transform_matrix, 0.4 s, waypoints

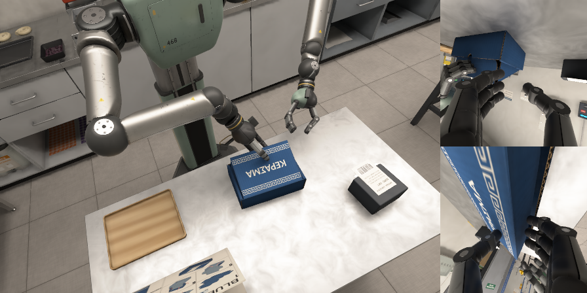R 483 48 116, 47 35 -81, -88 22 -42, 39, tips 0 -30 145, 23 30 146, 0 27 146, -23 27 146. L 481 219 125, 62 -66 -42, 69 72 -12, 32, tips 0 25 145, 23 -24 146, 0 -24 146, -23 -23 147. Base. Camera 896 -281 867, -56 24 -80, 52 85 -11
right matrix: -0.031 -0.880 0.474 0.483 -0.910 0.221 0.351 0.048 -0.413 -0.420 -0.808 0.116; gripper: 0.039; thumb: 0.000 -0.030 0.145; index: 0.023 0.030 0.146; middle: 0.000 0.027 0.146; ring: -0.023 0.027 0.146
left matrix: -0.381 0.685 0.620 0.481 0.215 0.718 -0.662 0.219 -0.899 -0.119 -0.421 0.125; gripper: 0.032; thumb: 0.000 0.025 0.145; index: 0.023 -0.024 0.146; middle: 0.000 -0.024 0.146; ring: -0.023 -0.023 0.147
base: 0.000 0.000 0.000

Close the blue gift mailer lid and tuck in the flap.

right matrix: -0.124 -0.943 0.310 0.475 -0.887 0.245 0.391 0.050 -0.444 -0.226 -0.867 0.111; gripper: 0.041; thumb: 0.000 -0.031 0.144; index: 0.023 0.031 0.146; middle: 0.000 0.028 0.146; ring: -0.023 0.028 0.146
left matrix: -0.381 0.685 0.620 0.481 0.216 0.718 -0.661 0.219 -0.899 -0.118 -0.422 0.125; thumb: 0.000 0.026 0.145; index: 0.023 -0.024 0.147; middle: 0.000 -0.024 0.147
